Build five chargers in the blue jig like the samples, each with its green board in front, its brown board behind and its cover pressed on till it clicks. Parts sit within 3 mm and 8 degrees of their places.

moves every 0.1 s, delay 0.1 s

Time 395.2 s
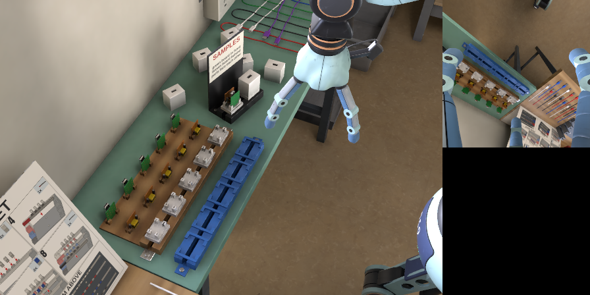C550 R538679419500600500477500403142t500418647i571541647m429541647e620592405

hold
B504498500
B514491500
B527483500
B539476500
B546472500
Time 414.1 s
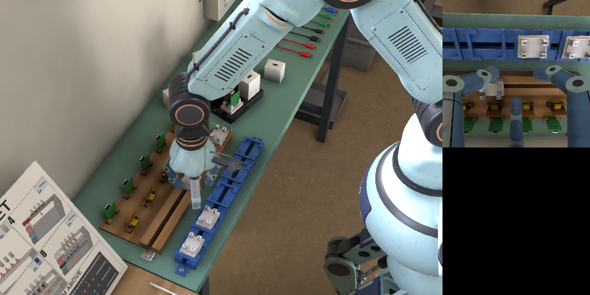C550 R483738424500600497419498442053t500466647i530517647m470517647e542613430

R488503530
R492505521
R496505510501500501500
R499505503
R500504500
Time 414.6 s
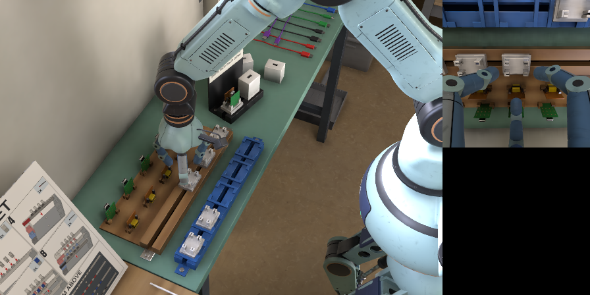C550 R477740438500600499418499443053t500466647i530517647m470517647e538616436

hold
hold
hold
R500504499501500500500
R500508499
R500510499
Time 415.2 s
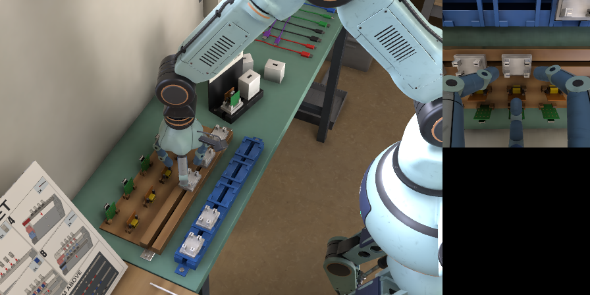C550 R477741438499600500418499443053t500466647i530517647m470517647e538617435

R500509500t500505500i495497500m504497500
R500506500
R500504500t500505500i495497500m504498500
R500502500t500505500i495497500m504498500
Rt500505500m504498500
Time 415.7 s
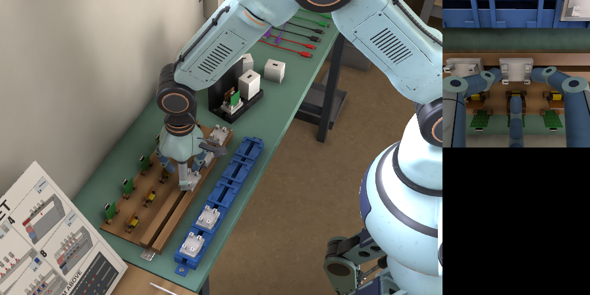C550 R477745437499600500418499443044t500471647i526515647m474515647e535619435

Rt500501500m501499500
Rt500503498i494496497m504498498
Rt500507497i490493495m508496496
Rt500509497i490493495m509495496
hold
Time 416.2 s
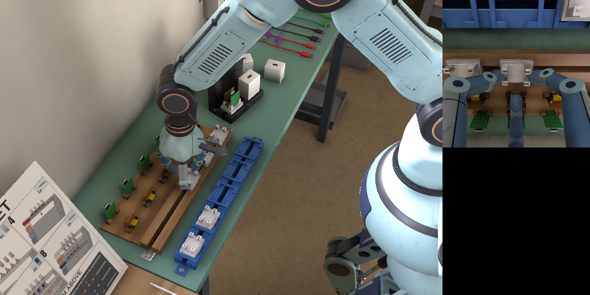C550 R477746437499600500418499443032t500474646i521514646m482511644e535619435

R500497500t500508497i492491496m504497499
R500493500t500508497i492490496
R500487500
R501484499
R509486495500500499500
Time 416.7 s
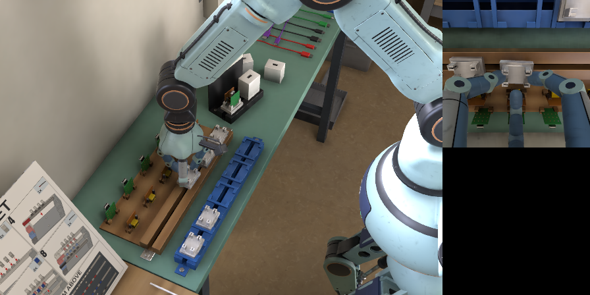C550 R477743437499600500418499443027t500475646i520514646m487507642e537617435

R520491491i492489496m501500500
R531495485499500499500
R538498482498499499500
R533501485498499499500
R522504490i493488496
